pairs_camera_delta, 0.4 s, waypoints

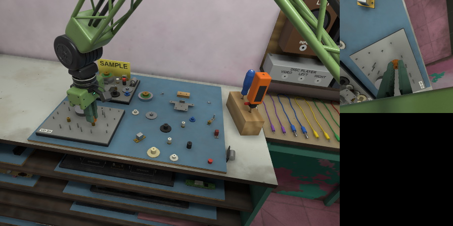R -250 24 723, -7 78 62, -32 57 -76, 11. Base. Camera 556, 8 -78 -62

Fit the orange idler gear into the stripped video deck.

position x=-55 y=+3 z=+12 rotation rx=+0.6 ry=-2.8 rz=-1.6 grip=-11 | base forward=+0 left=+0 turn_left=+0.0
